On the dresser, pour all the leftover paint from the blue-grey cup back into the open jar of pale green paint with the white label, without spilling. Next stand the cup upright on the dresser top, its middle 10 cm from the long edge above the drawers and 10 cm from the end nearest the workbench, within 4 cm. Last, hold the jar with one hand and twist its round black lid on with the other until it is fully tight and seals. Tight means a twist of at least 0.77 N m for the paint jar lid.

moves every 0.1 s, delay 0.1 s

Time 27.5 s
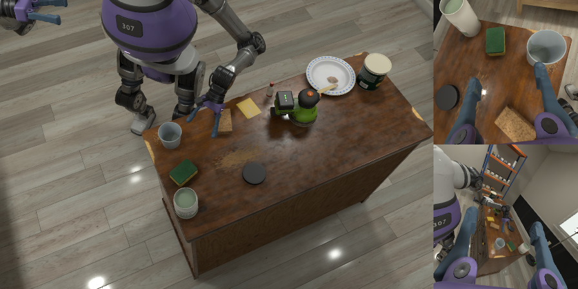C561 R387723494599511506509474404100e318778541 L496823447465579449417498555100e543811544

L550506478503487498500e505494493
L550507479503487497500e506493492
L550508479504487497500e505493490
L549511479504487498500
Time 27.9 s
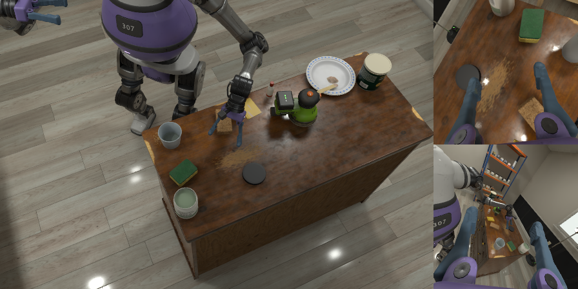C561 R387723494599511506509474404100e318778541 L518826438477582448407498538100e546808541

L548513478503488498500
L547516478503488497500
L540515481503490497500
L530512485502492498500
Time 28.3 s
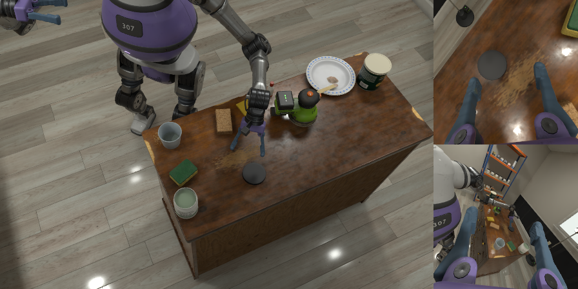C561 R387723494599511506509474404100e318778541 L541833428490586450402499519100e548804533

L519507490501495499500
hold
L501500500
hold
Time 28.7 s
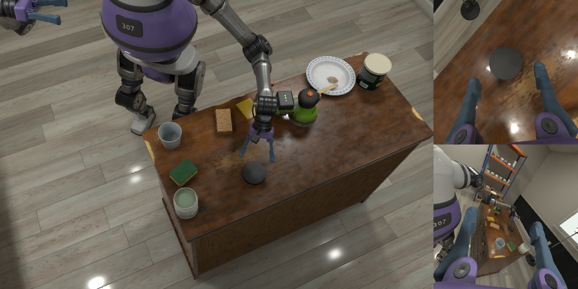C561 R387723494599511506509474404100e318778541 L546834425492587451401499515100e548803531

hold
L499509494e494505496
L499518489
L498524486
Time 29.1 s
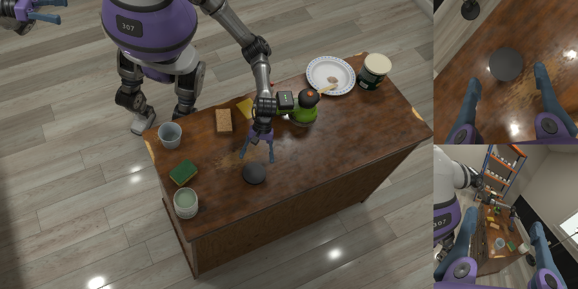C561 R387723494599511506509474404100e318778541 L546837424492587451401500515100e547804530

L499525485
L499521487
L499515491
L499513493
